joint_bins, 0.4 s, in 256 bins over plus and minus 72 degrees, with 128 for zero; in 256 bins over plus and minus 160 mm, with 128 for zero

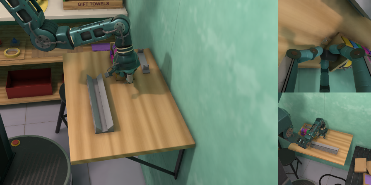R joints -3 22 87 -15 -96 -104, 534 57 892, 5 41 -91, -31 87 38, 19, tips 0 -13 150, 18 10 151, -18 10 151. Torso joints 742. Base. Camera 550 -903 1610, 3 77 -64, 100 3 8

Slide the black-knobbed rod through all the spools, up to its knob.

126 128 129 128 127 129 8 128 128 128 128 128 128 128 128 128 128 128 128 128
